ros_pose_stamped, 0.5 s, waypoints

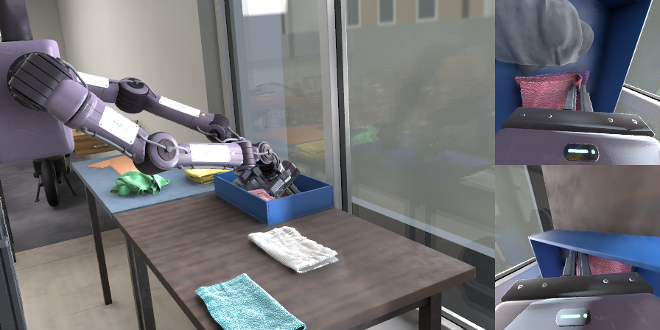R 764 -94 45, 60 0 -80, -80 0 -60, 4. L 765 101 42, 60 0 -80, 80 -1 60, 5. Base. Camera -12 -1352 544, 42 87 -25, 89 -45 -8
right_pose: {position: {x: 0.7641, y: -0.0942, z: 0.0447}, orientation: {x: -0.669, y: 0.671, z: -0.226, w: 0.225}}
right_gripper: {position: 0.0043}
left_pose: {position: {x: 0.7654, y: 0.1013, z: 0.0421}, orientation: {x: 0.673, y: 0.669, z: 0.224, w: 0.223}}
left_gripper: {position: 0.0050}
base: {forward: 0.0000, left: 0.0000, turn_left: 0.000}

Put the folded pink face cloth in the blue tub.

right_pose: {position: {x: 0.7699, y: -0.0946, z: 0.0469}, orientation: {x: -0.665, y: 0.668, z: -0.236, w: 0.236}}
right_gripper: {position: 0.0170}
left_pose: {position: {x: 0.7720, y: 0.1012, z: 0.0438}, orientation: {x: 0.669, y: 0.666, z: 0.233, w: 0.234}}
left_gripper: {position: 0.0190}
base: {forward: 0.0000, left: -0.0005, turn_left: 0.000}
